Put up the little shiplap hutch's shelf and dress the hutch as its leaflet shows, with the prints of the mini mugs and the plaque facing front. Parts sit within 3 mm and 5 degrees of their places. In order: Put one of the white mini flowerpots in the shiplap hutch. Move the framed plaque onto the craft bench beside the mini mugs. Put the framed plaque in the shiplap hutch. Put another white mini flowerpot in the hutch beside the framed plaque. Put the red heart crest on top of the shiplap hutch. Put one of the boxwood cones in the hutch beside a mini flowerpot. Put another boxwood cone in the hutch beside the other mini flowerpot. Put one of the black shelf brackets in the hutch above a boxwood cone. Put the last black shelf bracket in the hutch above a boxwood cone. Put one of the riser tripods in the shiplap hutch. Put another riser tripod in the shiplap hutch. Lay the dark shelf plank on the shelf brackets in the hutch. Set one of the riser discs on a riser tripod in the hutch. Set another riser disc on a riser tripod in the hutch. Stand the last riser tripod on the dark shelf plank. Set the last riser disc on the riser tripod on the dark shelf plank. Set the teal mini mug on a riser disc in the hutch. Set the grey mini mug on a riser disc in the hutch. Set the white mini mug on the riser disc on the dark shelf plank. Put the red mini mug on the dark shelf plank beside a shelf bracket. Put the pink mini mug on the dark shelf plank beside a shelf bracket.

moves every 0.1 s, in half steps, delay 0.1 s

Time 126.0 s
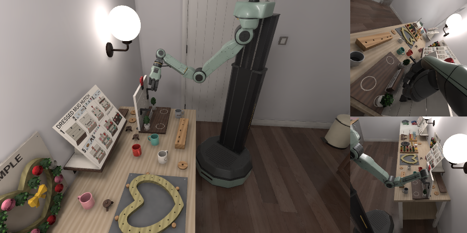C535 R456667582475597501490499401011t519541648i531570650m508571650r487551567e545645595

R500514500
R500520500
R500526500
R501532498
R503532499
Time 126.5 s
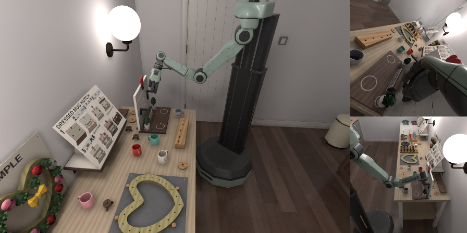C535 R455673582475597501489498401011t519541648i531570650m508571650r487551567e547647595

R500526500
R500520500
R502510501
hold
hold
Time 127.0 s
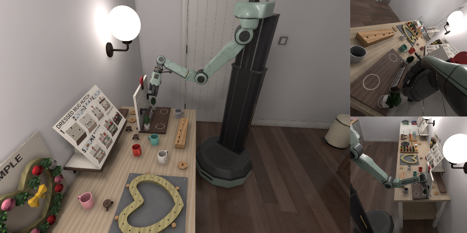C535 R455678582475597501489498401011t519541648i531570650m508571650r487551567e548648594

R500500500t502513496i498493497m500493497
Rt501504499i499498499m500498499
Rt500499500i500501500m500501500
hold
Ri500501500m500501500
Rt500499500i500501500m500501500
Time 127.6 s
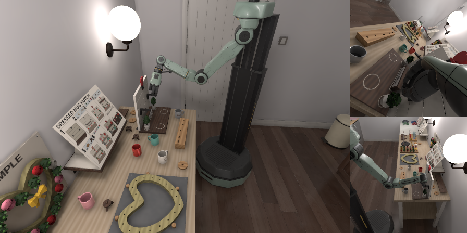C535 R455678582475597501489498401015t519539649i531572650m508573650r487551567e548648594

Rt500497500i500503500m500503500
Rt500496500i500504500m500504500
Ri500503500m500503500r500500501
Rt501500500i500503500r500498506
R500498500
R500490500t500501500i500501500r500499506
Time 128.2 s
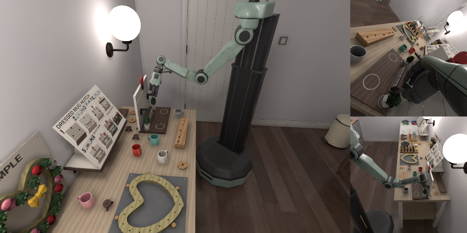C535 R455678582475597501489498401022t519535649i531576650m508576650r487551569e548648594

R500480500r500499507
R500472500r500499506
R500468500
R500478500r500500502
hold
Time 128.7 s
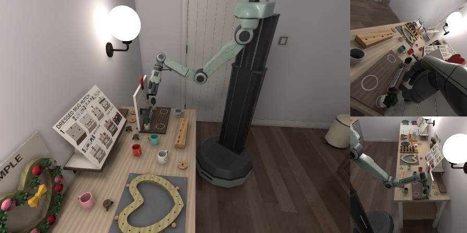C535 R455672582475597501488498401022t519536649i531577650m508576650r487548579e546647595

hold
R501486492498496499500
R505470480498494499500
R510462458500492500500
R515462439500490500500
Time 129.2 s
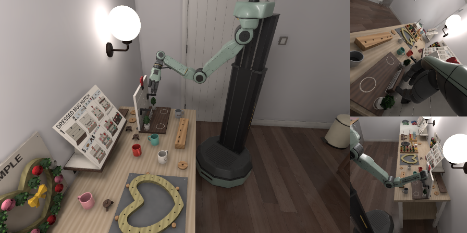C535 R456667579475597499492497400022t519536649i531577650m508576650r487548579e545646593

R514472434500490500500
R512486440500492500500
R507502459500492500500
R505512478
R502510490498496499500
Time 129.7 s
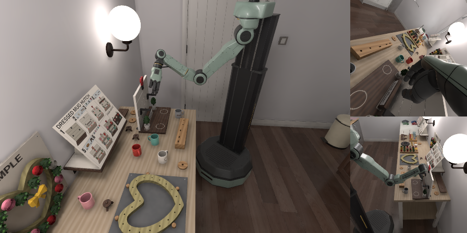C535 R459663564475597498500498400022t519536649i531577650m508576650r487548579e544646588

hold
R500500500500500500500
hold
hold
R502508501e500506500
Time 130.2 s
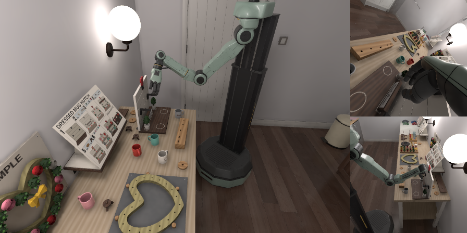C535 R459664563475597497501497400022t519536649i531577650m508576650r487548579e545646587

R502520501e500518500
R500532500e500532500
R500542500e500540500
R500552500e503544499
R500548500e502542501
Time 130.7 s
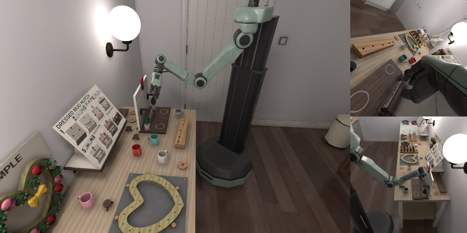C535 R459674563475597497501497400022t519536649i531577650m508576650r487548579e545655587

R500540500e500538500
R500532500e497536501
R500538500e498538499
R500538500e498538499
R500536500e498538499
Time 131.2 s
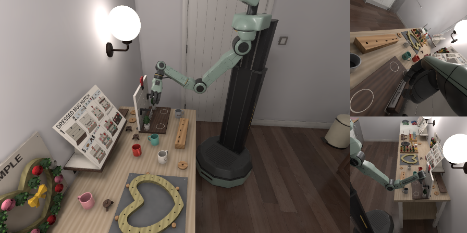C535 R459684563475597497501497400022t519536649i531577650m508576650r487548579e545664587

R500538500e498538499
R500538500e500538500
R500538500e500538500
R500536500e500538500
R500532500e497536501
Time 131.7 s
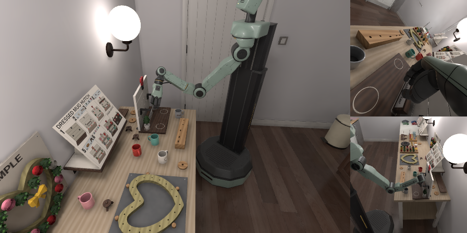C535 R459696563475597497501497400022t519536649i531577650m508576650r487548579e545677587

R500522500e496532500
hold
hold
hold
hold
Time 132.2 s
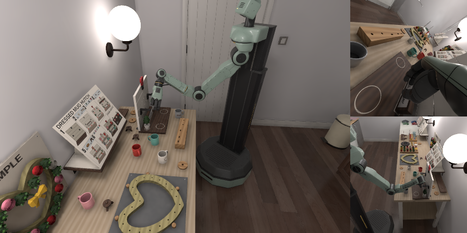C535 R459699563475597497501497400022t519536649i531577650m508576650r487548579e545681587

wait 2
Rt500495501i499507501m499496497
Rt500480503i497523503m498482483
Rt500465502i494537501m499478463
Rt501461499i492535498m501481450
Rt501469496i492527495m502493459
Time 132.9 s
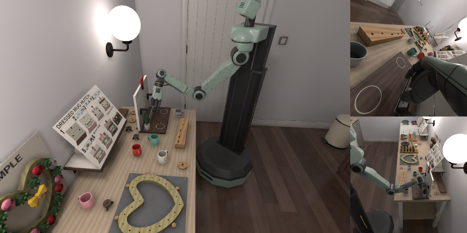C535 R459699563475597497501497400041t519518652i529598653m506559632r487548579e545681587

Ri494514496m501500478
Rt500492498m500500492
Rm500500497
hold
R502500496t500502501i500493502
